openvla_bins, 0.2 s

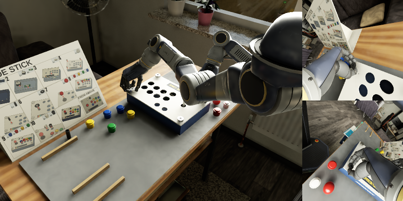R 223 -12 1041, -2 78 62, -57 50 -65, 19, tips 15 30 124, 24 64 125, 6 63 125, -10 41 65, -21 39 59. L -81 -51 1089, -1 78 62, 100 -4 8, 17, tips 14 -30 124, 23 -63 125, 6 -62 125, -10 -40 65, -21 -39 59. Base. Camera 715, 2 -78 -62

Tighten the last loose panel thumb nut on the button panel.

128 128 128 127 185 173 5 129 135 126 128 124 127 128 124 126 128 128 126 129 128 126 128 127 128 127 185 173 4 130 123 126 128 130 128 128 131 127 128 128 128 128 128 127 128 128 128
